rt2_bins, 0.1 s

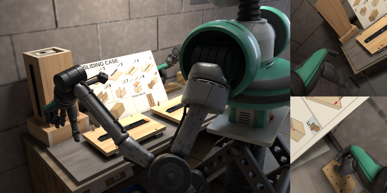R 599 -432 895, 0 0 -100, 98 18 0, 13, tips 15 33 124, 24 61 125, 6 61 125, -10 40 66, -22 39 59. L 397 401 1041, 0 0 -100, -97 26 0, 96, tips 15 12 123, 24 -105 124, 7 -106 126, -10 -40 66, -21 -39 59. Base. Camera -230 867 1454, 54 -75 -38, -82 -58 -3

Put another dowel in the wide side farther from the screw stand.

0 127 128 125 128 128 128 219 128 128 128 128 128 128 128 128 128 128 128 128 128 128 128 128 128 128 128 128 128 0 128 128 128 128 128 128 128 128 128 128 128 128 128 128 128 128 128 128
